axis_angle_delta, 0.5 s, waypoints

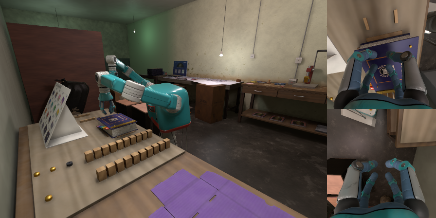R 389 -291 203, -1 0 -100, 89 -46 0, 28, tips 0 -21 123, 21 0 123, 0 21 124, -21 0 123. L 465 143 101, -1 -1 -100, -59 -81 1, 31, tips 0 22 123, 22 0 123, 0 -22 123, -22 0 123. Base. Camera 452 1148 410, -32 -90 -30, -94 34 -1

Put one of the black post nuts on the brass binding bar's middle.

right position: 0.0 0.0 0.0; rotation: 0.97 0.24 0.06 0.1; gripper: 2.8; thumb: 0.0 0.0 0.0; index: 0.0 0.0 0.0; middle: 0.0 -0.1 0.0; ring: 0.0 0.0 0.0
left position: 4.8 -9.3 -1.2; rotation: 0.01 0.00 1.00 45.6; gripper: 3.1; thumb: 0.0 0.0 -0.1; index: 0.0 0.0 0.0; middle: 0.0 0.0 0.0; ring: 0.0 0.0 0.0
base: 0.0 0.0 0.0
